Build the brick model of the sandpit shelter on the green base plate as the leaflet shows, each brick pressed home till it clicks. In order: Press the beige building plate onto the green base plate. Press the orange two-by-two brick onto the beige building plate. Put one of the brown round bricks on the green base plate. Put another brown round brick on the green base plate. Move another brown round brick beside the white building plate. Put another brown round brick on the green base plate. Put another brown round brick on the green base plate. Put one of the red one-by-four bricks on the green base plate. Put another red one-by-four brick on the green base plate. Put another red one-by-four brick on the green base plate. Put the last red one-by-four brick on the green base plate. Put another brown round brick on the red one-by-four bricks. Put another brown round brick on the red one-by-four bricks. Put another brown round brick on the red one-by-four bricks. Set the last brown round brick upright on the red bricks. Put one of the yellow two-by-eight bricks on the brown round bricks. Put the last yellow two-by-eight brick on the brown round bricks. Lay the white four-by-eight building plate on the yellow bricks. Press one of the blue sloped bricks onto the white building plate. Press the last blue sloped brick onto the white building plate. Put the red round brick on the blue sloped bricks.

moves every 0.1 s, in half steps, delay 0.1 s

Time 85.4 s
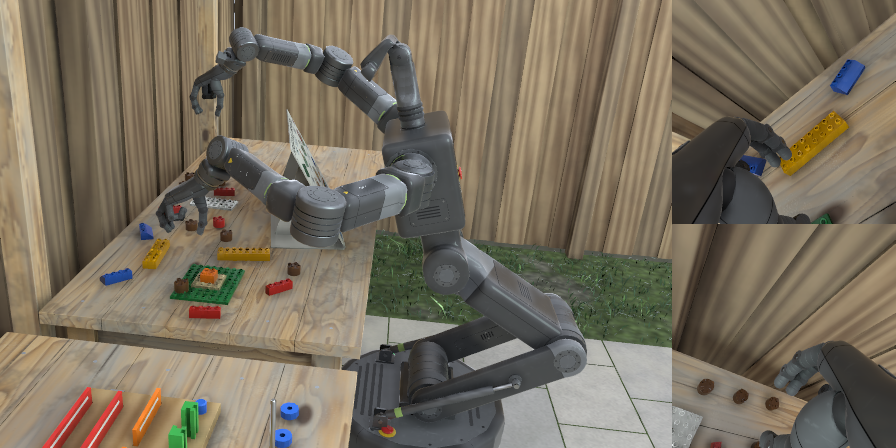C523 R415620724500600500405500532044t515517624i524576626m506577625r490540566l479539559e505589759 L422661608499600501599501485056t515489624i524418625m506417626r490459565l479461559e498623544

L488498614
L486502613e435492583
L487506612e442492586
L487510612e445494591
L488516609500500500500
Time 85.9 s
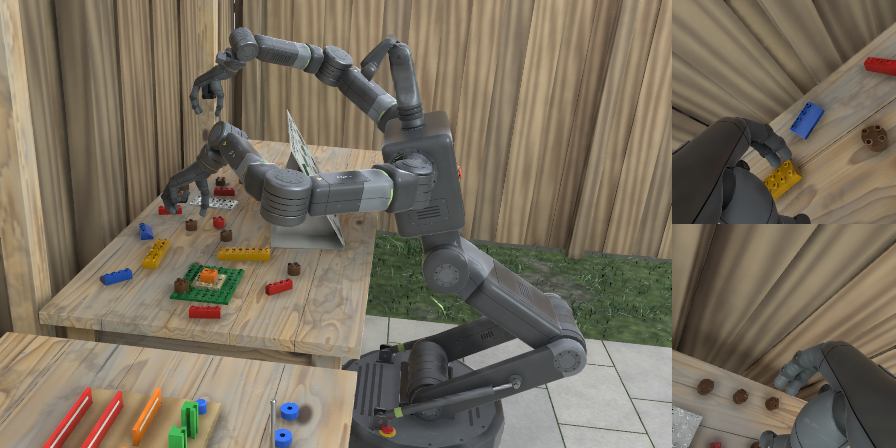C523 R415620724500600500405500532044t515517624i524576626m506577625r490540566l479539559e505588759 L418662635499600500599501485056t515489624i524418625m506417626r490459566l478461559e483622562

L487524600
L488528586
L494532560
L497532534
L500520516500500500500
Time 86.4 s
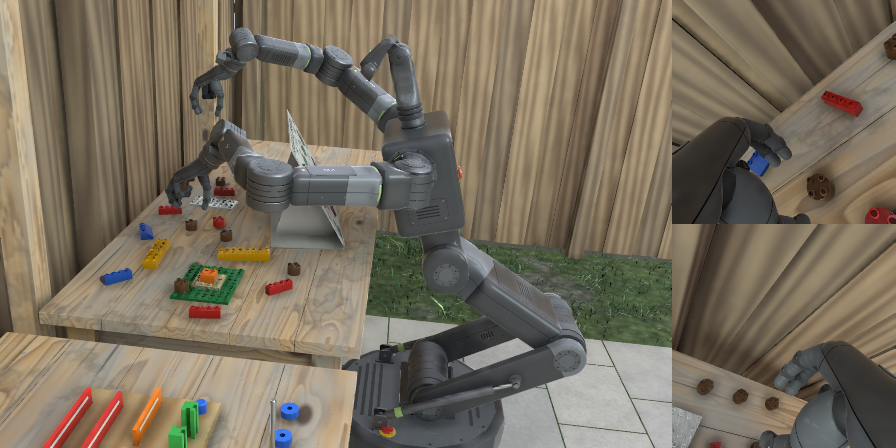C523 R415620724500600500405500532044t515517624i524576626m506577625r490540566l479539559e505588759 L416668658500600500599500485056t515489624i524418625m506417626r490459566l478461559e473624581

L500508504
hold
hold
hold
hold
hold
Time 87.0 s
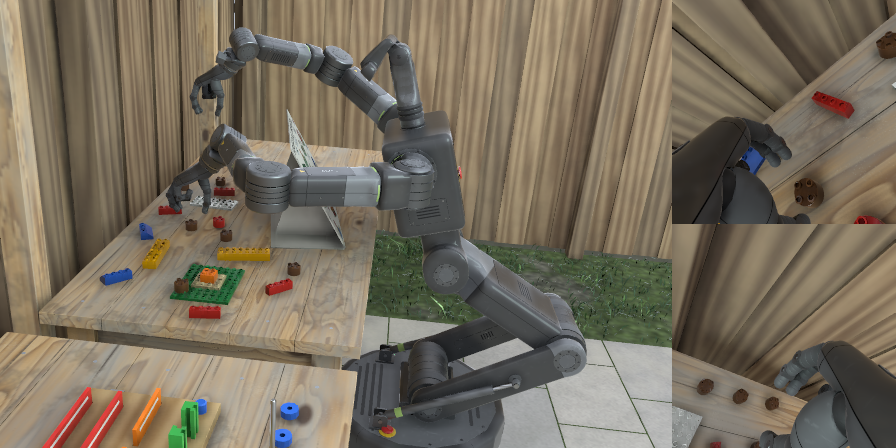C523 R415620724500600500405500532044t515517624i524576626m506577625r490540566l479539559e505588759 L415671660500600500599500485056t515489624i524418625m506417626r490459566l478461559e473625583

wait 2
L503518498t500495500i500505500m500505500
L502538496e500516500
L502548496t500495500i500505500m500505500
L501540497t500496500i500505500m500505500
L502526499t500496500m500505500
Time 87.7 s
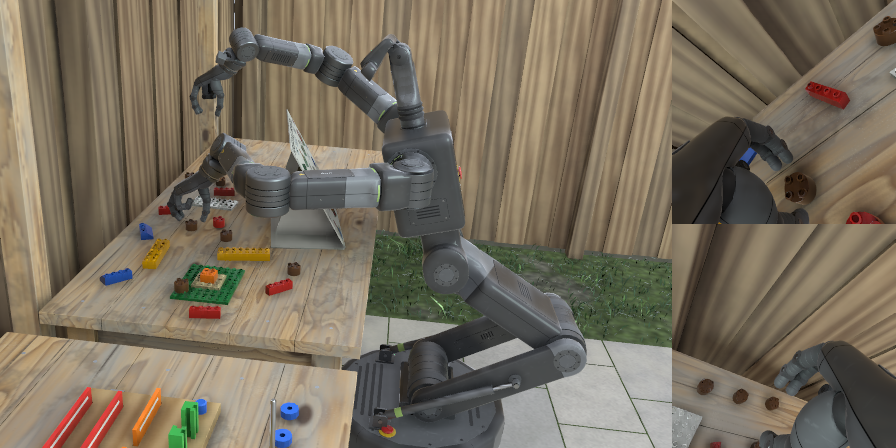C523 R415620724500600500405500532044t515517624i524576626m506577625r490540566l479539559e505588759 L415677659500600500599500485046t515484624i524424625m506423626r490459566l478461559e473628583

L502516499t500496500i500504500m500506500
Lt500496500i500504500m500506500
Lt500496500i500504500m500506500
Lt500496500i500504500m500506500
Lt500496500i500504500m500506500
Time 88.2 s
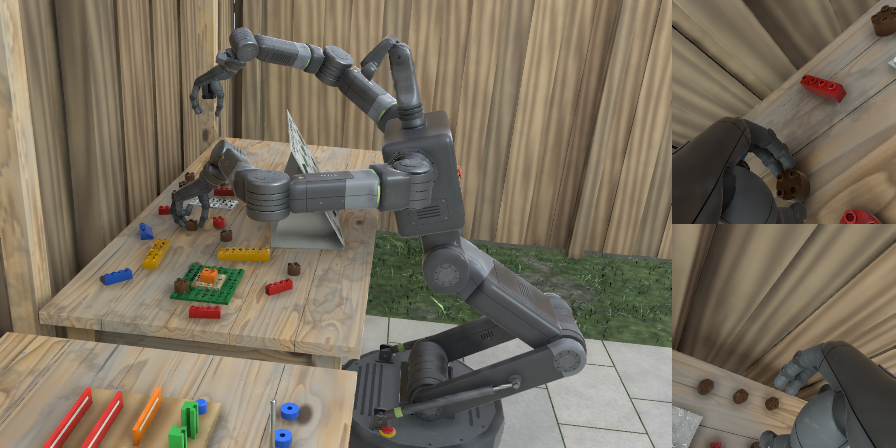C523 R415620724500600500405500532044t515517624i524576626m506577625r490540566l479539559e505588759 L415681659500600500599500485032t515478624i524430625m506432626r490459566l478461559e473630583

Lt500496500i500504500m500506500
Lt500501500i500504500m500501499
Li500504500m500500499
L502494499t500497500i500499500m500503499
L502480496t501486497i499502499m500507498r500500499l500500499
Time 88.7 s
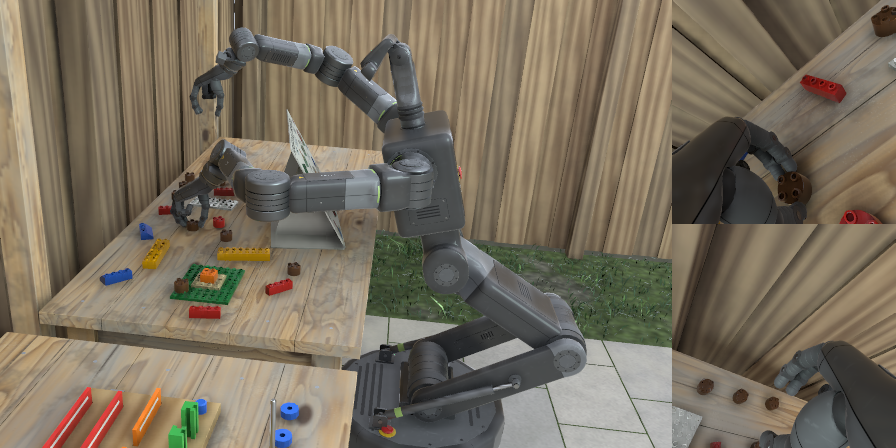C523 R415620724500600500405500532044t515517624i524576626m506577625r490540566l479539559e505588759 L415681659500600500599500485028t515479625i524435625m506435625r490459566l478461559e473630583

L505462485500498500500t502478495i499507498m499511497r500500497l501500497
L511454456500494500500t501478493i499510497m499512495
L518458424500488500500t501479494r500500497l501499497e521478441
L525466397500484500500i498510497m500512495r500500497l501499497e534480420
L527472384500482500500e541486415
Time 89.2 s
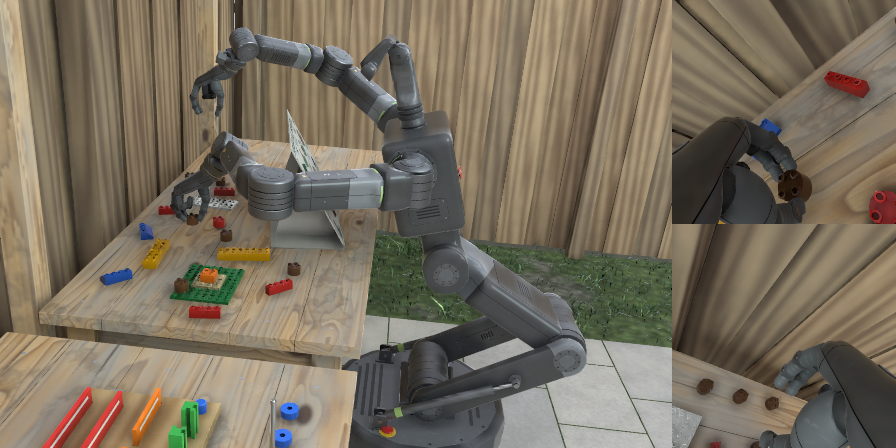C523 R415620724500600500405500532044t515517624i524576626m506577625r490540566l479539559e505588759 L417673650500600500600500490024t516475624i524435625m506437625r490459562l479461556e475627576

L529480380500480500500t501477493i498511497m500513495r500500497l500500498e548494413
L529486380500480500500t501476493i498512497l500500498e553498417
L529490380499480498500r500499497e556500422
L529494380499480498500m499513494l500499498e562502424
L530502382499480498500e567504428
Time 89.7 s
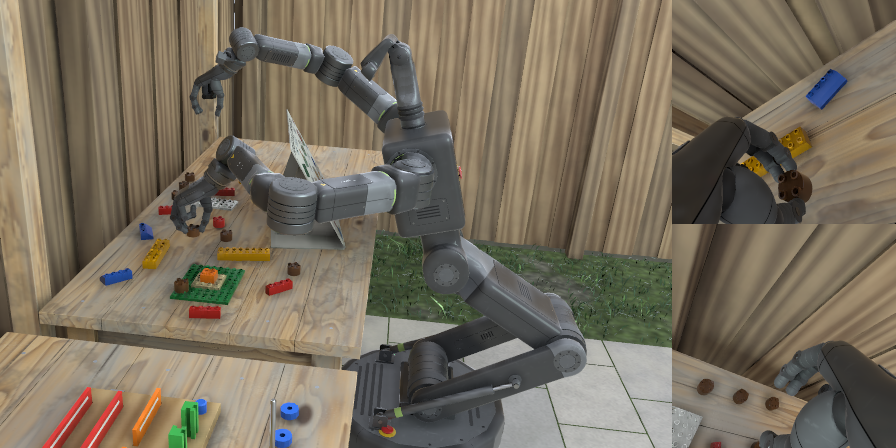C523 R415620724500600500405500532044t515517624i524576626m506577625r490540566l479539559e505588759 L424669621500600500600500507024t516475624i524435625m506437626r490459558l479460553e487624555

L528508383500482500500r499499498e570506433
L524516400500484500500
L520526421500488500500r500499499l500499499
L514528452497492499500
L508524474
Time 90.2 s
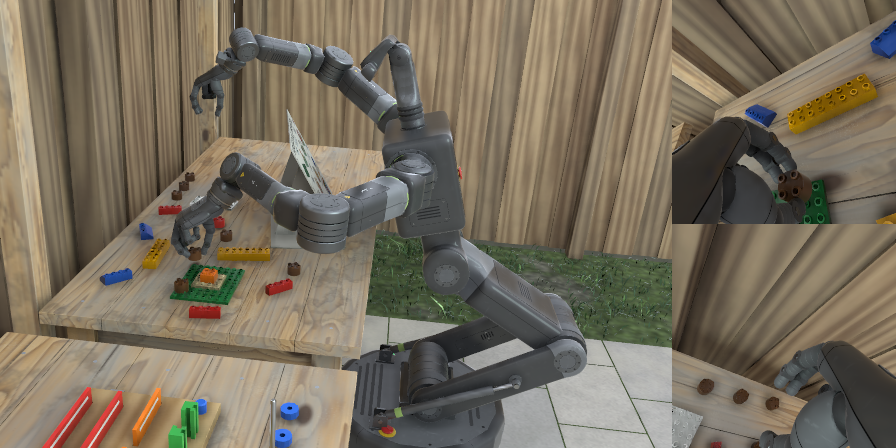C523 R415620724500600500405500532044t515517624i524576626m506577625r490540566l479539559e505589759 L429673597500600501598500520023t516475624i523435625m505438625r490458556l478459551e503626540

L503514493500498500500
hold
hold
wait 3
L500496504t500476493r499499500
hold
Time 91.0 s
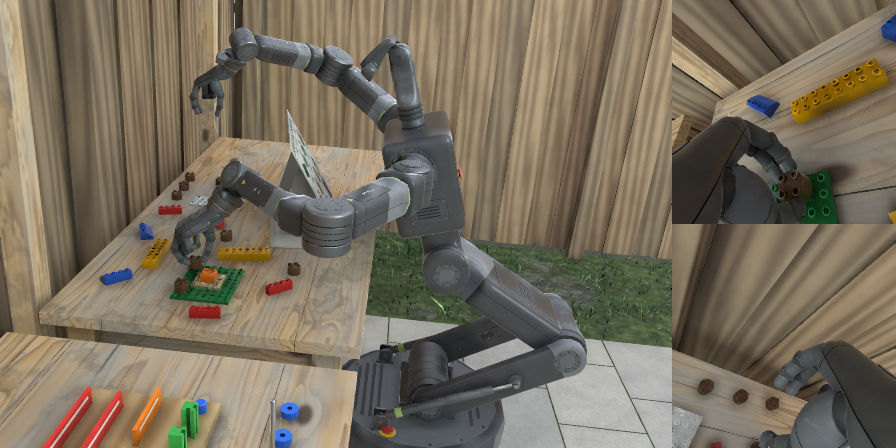C523 R415620724500600500405500532044t515517624i524576626m506577625r490540566l479539559e505589759 L430676595500600500598500521023t516475624i524435626m505438625r490458556l478458551e505628538

hold
hold
L502502499498502501500
L502506499498504501500
L502508499498504501500
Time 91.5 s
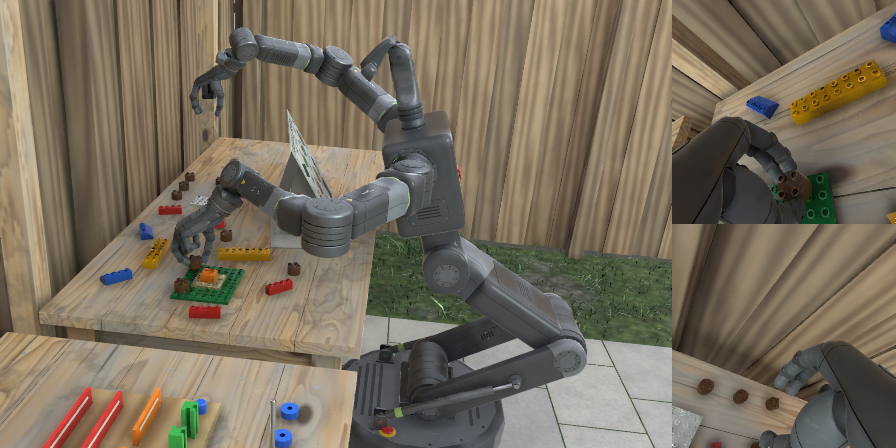C523 R415620724500600500405500532044t515517624i524576626m506577625r490540566l479539559e505589759 L429676595500600500598500521023t515475624i523435625m505438625r490457556l478458551e505628539

L503508501
L503508501
L503508501
L501510502
L501516502
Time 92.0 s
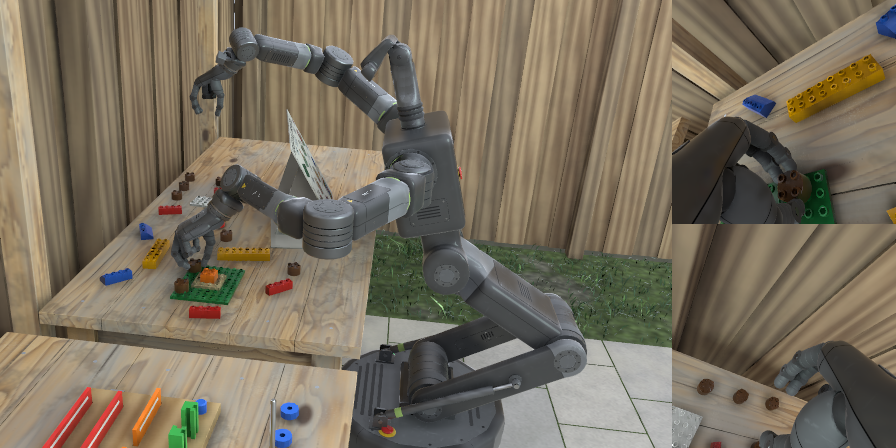C523 R415620724500600500405500532044t515517624i524576626m506577625r490540566l479539559e505589759 L429678595499600499598501519023t515475624i523435625m505438625r490457556l478458551e505628538

L503522501
L502526499
hold
L503522501t503475492
L503520501
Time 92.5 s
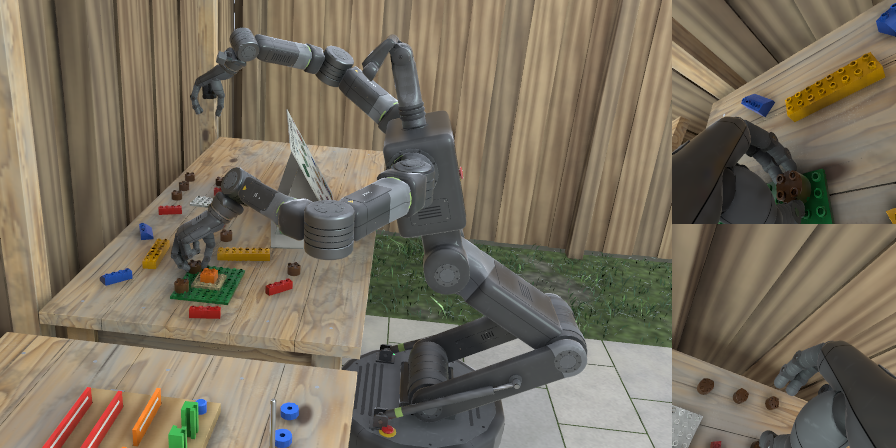C523 R415620724500600500405500532044t515517624i524576626m506577625r490540566l479539559e504589758 L429680595498600500598502519023t514476624i523436625m505439624r490457556l478458551e505629538

hold
hold
R502490508500494500500t500495500i500506500m500505500 L503510501t501487497i499505498m500506498
R505484516500488500500t500494500m500506500 L503502501t500500501i500501500m500501500
R507486531500478500500 L503500501t500501500i500499500m500499500
R512496540500472500500 L505496501t500501500i500498500m500498500
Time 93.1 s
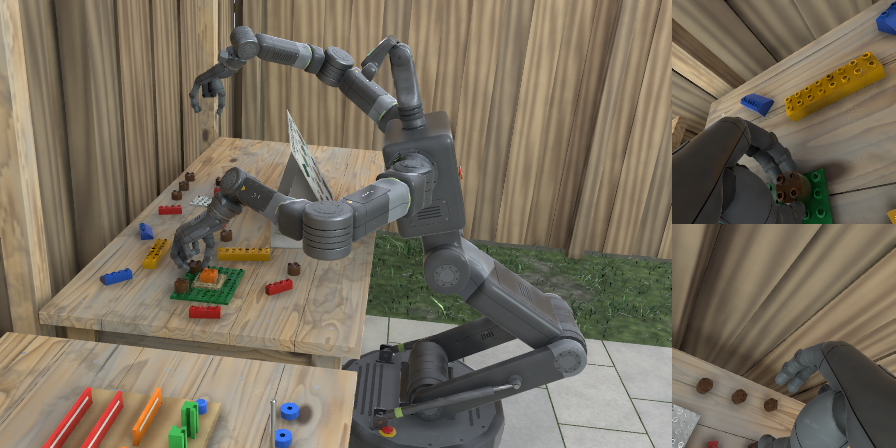C523 R415619726500600500404500527054t515513624i524581626m506581625r490540566l479539559e505589760 L429680595499600499598501519026t514478625i523436625m505438625r490457556l478458551e505629538

R512512548500466500500 L505486501t500501500i500497500m500497500
R513526550500464500500 L504470502t500502500i500497500m500497500
R513540553500462500500 L502444503t501507500i500491500m500489500r500502503l500501503e498478501
R513552553498462501500 L504422507t501506500i500491500m501489501r500501503e497470502
R512570551498464501500 L509400515t501502500r500502506l501502506e489464509
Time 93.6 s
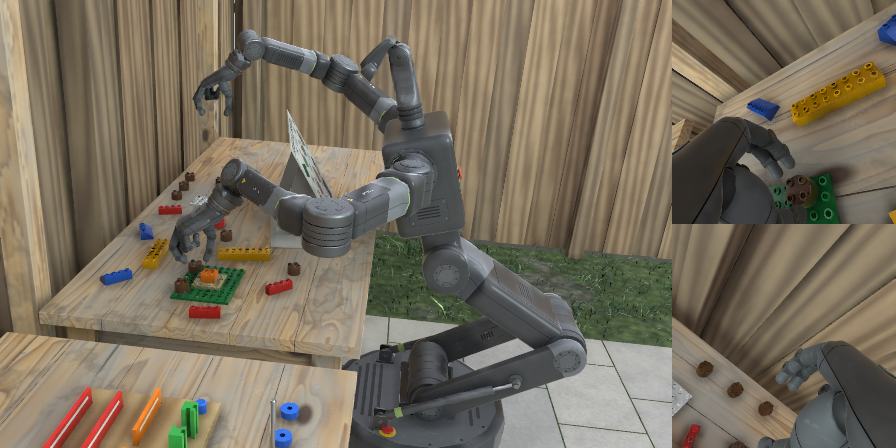C523 R418625737500600500400500498056t515511624i524582626m506582625r490540566l479539559e510596770 L429673595499600500598501519039t515483624i523428625m505429625r490458558l478459552e505628538

R511584549500466500500 L516390528l501501503
R509596543500468500500e519552535 L527392549m501499500r500500504
R510600536500474500500 L534410566r500500502l500500502
R509604527500480500500 L538442573m500499500r500500502
R508608521500484500500 L534470566501500497500r500500502
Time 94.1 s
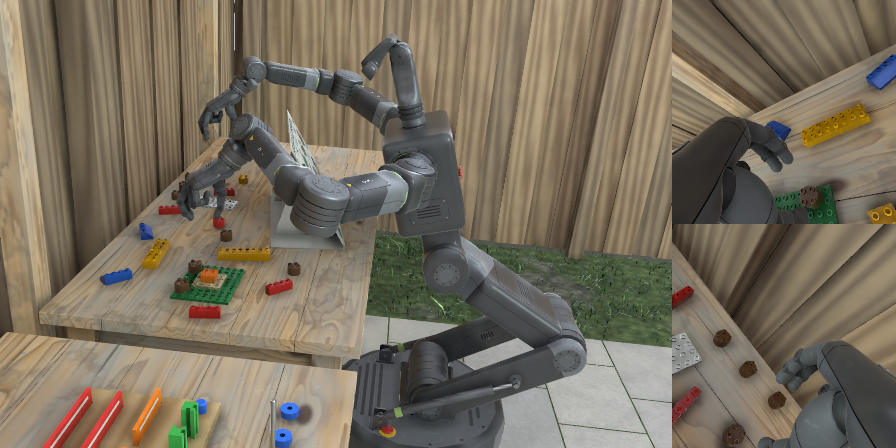C523 R420646748500600500404500472056t515511624i524582626m506582625r490540566l479539559e516608780 L435650605499600499598501519044t515483624i523424625m506424625r490459564l478461557e501619542

R503600512500490500500 L523492542r500500502l501500502
R501588506500494500500e501534506
R501568502 Lr500501501
R503550501
R503526501
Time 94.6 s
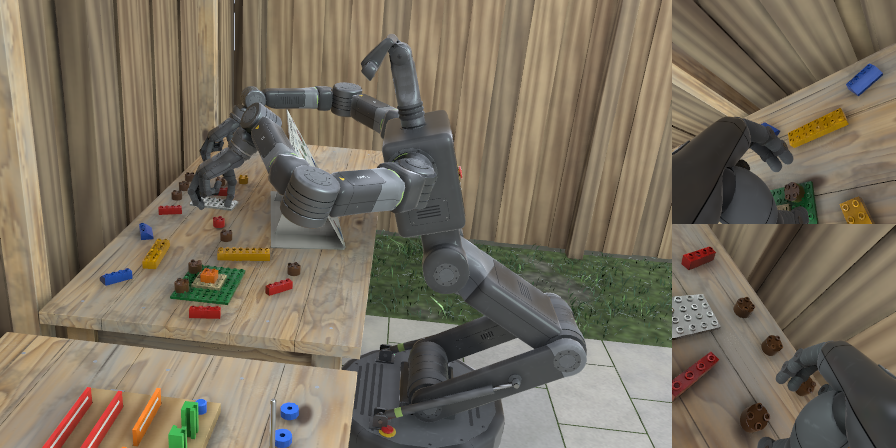C523 R420668750500600500406500466056t515511624i524582626m506582625r490540566l479539559e517618784 L438648612500600500598500520044t515483624i523424625m506424625r490460566l479461559e496616547

R503510501 L502498499
hold
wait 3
R501498497 L502500499
hold
hold
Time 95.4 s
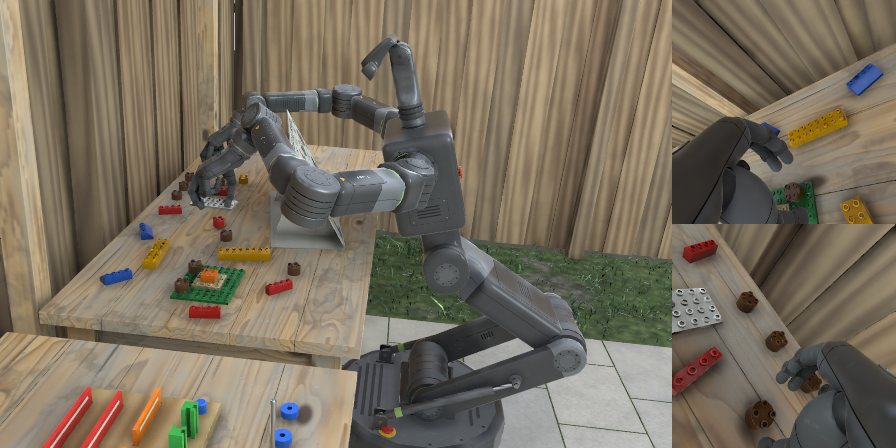C523 R420671750500600500406500466056t515511624i524582626m506582625r490540566l479539559e517620784 L438648612500600500598500519044t515483624i523424625m506424625r490460566l479461559e496616547

hold
R500518500t500504500i500497500m500498500 L502498499
R500538500t500507500i500495500m500495500
R500548500i500495500
R500538500t500505500i500495500m500495500
R500526500t500504500i500494500m500495500
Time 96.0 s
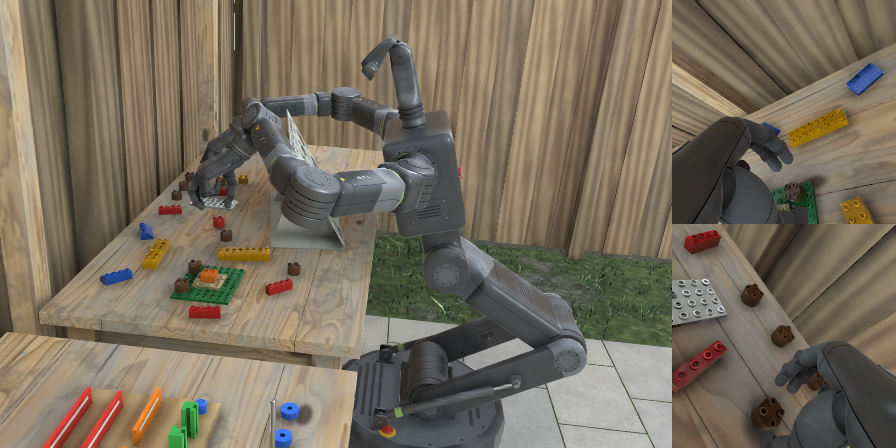C523 R420677750500600500406500466046t515517624i524578626m506578625r490540566l479539559e516623784 L438648612500600500598500519044t515483624i523424625m506424625r490460566l479461559e496616547

R502514499i500494500m500496500
Rt500504500i500494500m500496500
Rt500504500i500494500m500496500
Rt500504500i500494500m500496500
Rt500504500i500494500m500496501
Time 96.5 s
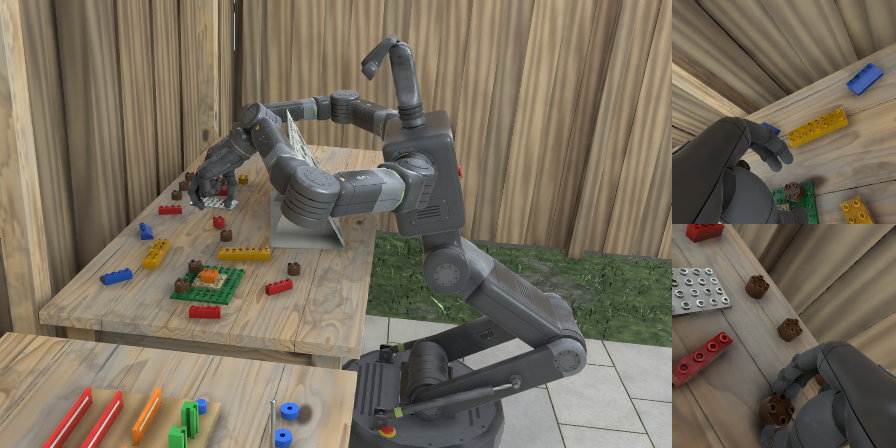C523 R420681750500600500406500466032t515523624i524568626m506572625r490540566l479539559e516624784 L438648612500600500598500519044t515483624i523424625m506424625r490460566l479461559e496616547

Rt500505500i500493500m500496501
Rt500499500i500499499m500495500
Rm500494500
R503496501t500503499i499498499m500499499
R503478501t501514497i499492499m500497498r500500499
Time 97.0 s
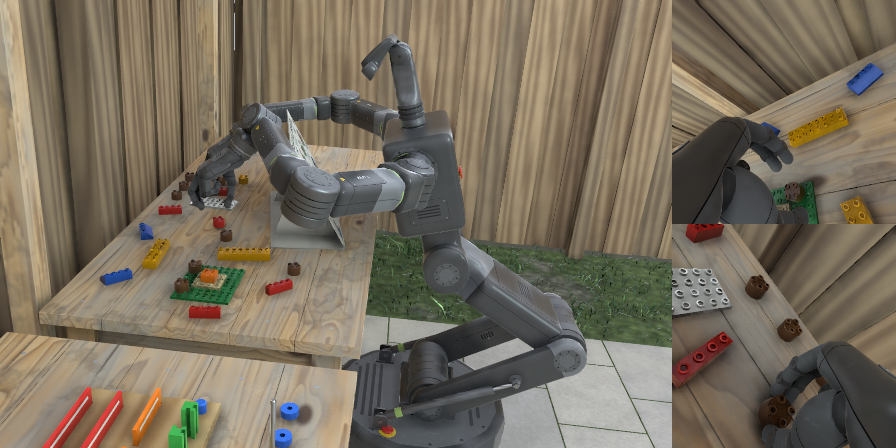C523 R420681750500600500406500466028t515522625i524565625m506565626r490540566l479539559e516624783 L438648612500600500598500519044t515483624i523424625m506424625r490460566l479461559e496616547

R502456499t502521495i499489498m500494497r500500497l500500497
R502426496t502520495i498488497m500492497e501466497
R504406491501498502500r500500497l501500497
R505390481t502520495m500491497r500500497l501501498
R507386473500498500500i498488496l501501498
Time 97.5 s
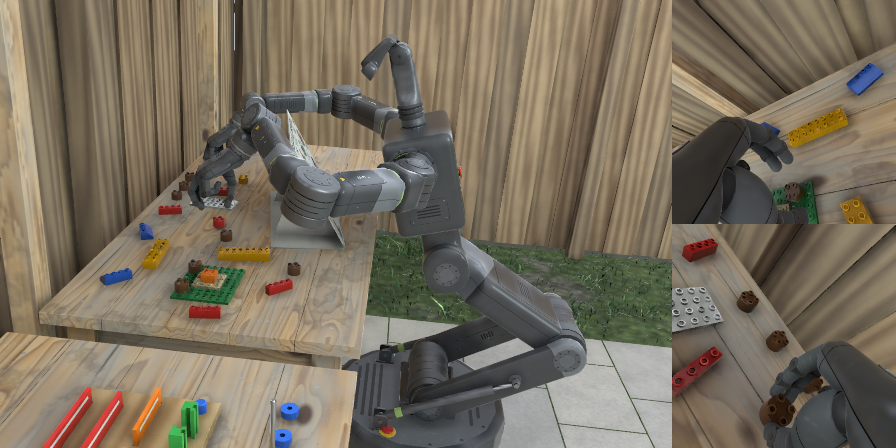C523 R420669750500600500406500466024t515525624i524563626m506565625r490540563l479539556e517619784 L438648612500600500598500519044t515483624i523424625m506424625r490460566l479461559e496616547

R509386460500498500500t502521494r500500497l500500498
R511390452t503521494l500500498e488448479
R513396436500496500500t503522494i498488496r500501497l500500498
R515404428499496498500i498487496l500501498
R519412414500494500500t503523493m499491496
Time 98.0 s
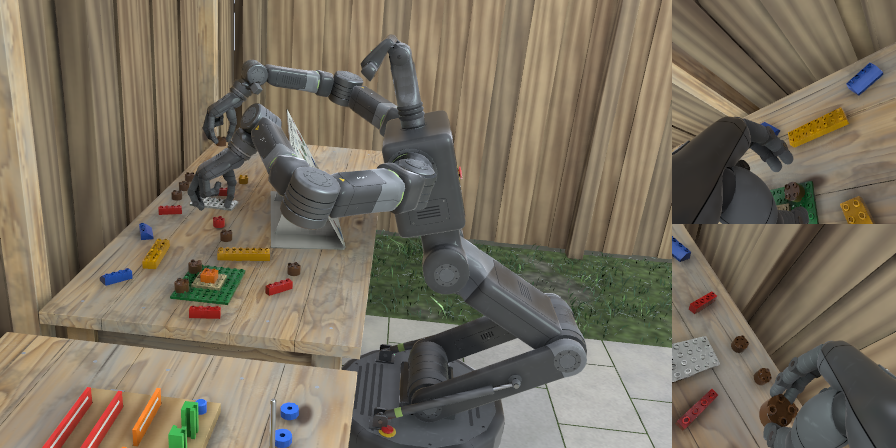C523 R422643740499600500407499464024t514525624i524563626m507565625r490540559l479540553e515608780 L438648612500600500598500520044t515483624i523424625m506424625r490460566l479461559e496617547

R519422407500494500500m499490496r499501499l500501499
R521434402500494500500t504524493i497487495l500501499
R520442397500494500500i497486495r500501499e475456454
R522452392500492500500r500501499
R524458391500492500500t503525492
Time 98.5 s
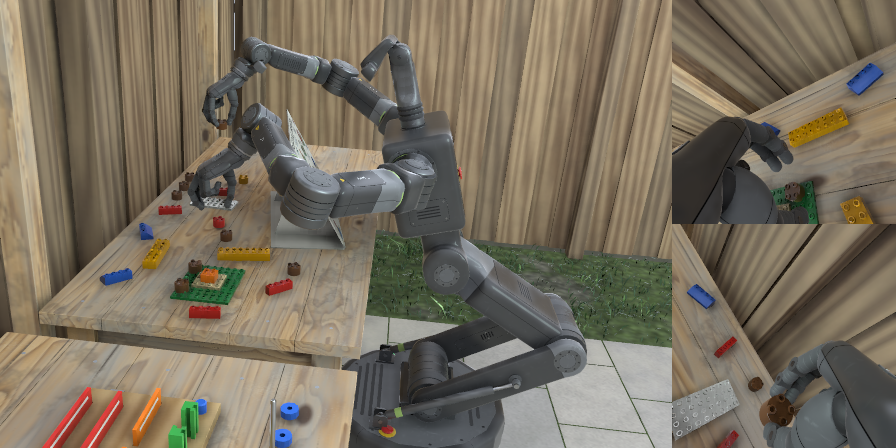C523 R426625718500600500409500459024t515525624i524563626m506565625r490542557l478542551e510598771 L438648612500600500598500519044t515483624i523424625m506424625r490460566l479461559e496617547

R524468388499492498500i497485495r500501499
R523474389500494500500t503526492m500490496e474470444
R519484403500494500500e479474449
R517490423
R511496456498498501500
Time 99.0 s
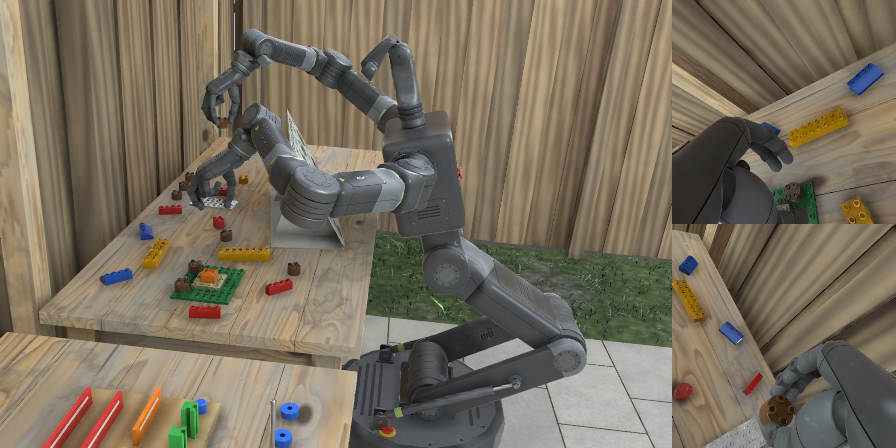C523 R431618691500600500411500454023t515525624i524563626m506565625r490543556l478542551e504590759 L438648612500600500598500519044t515483624i523424625m506424625r490460566l479461559e496616547

hold
hold
hold
hold
hold
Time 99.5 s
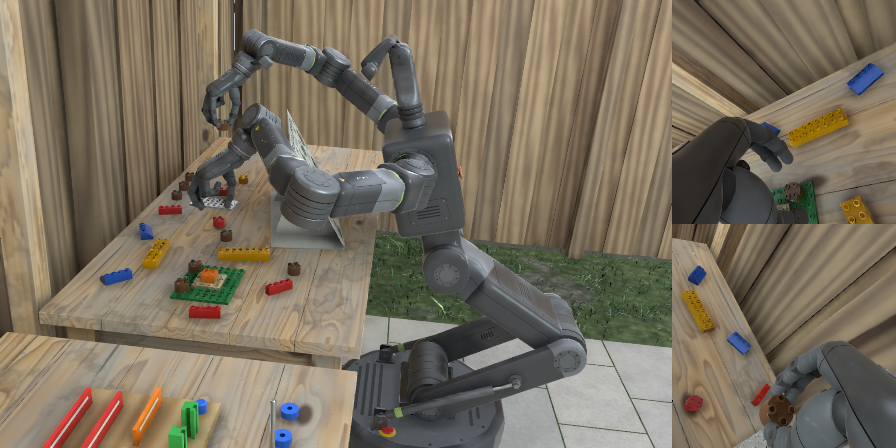C523 R432618685500600500412500453023t515525624i524563626m506565625r490543556l478542551e503589756 L438648612500600500598500519044t515483624i523424625m506424625r490460566l479461559e496616547

R502498503
hold
hold
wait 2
Le495512503
Le490526506
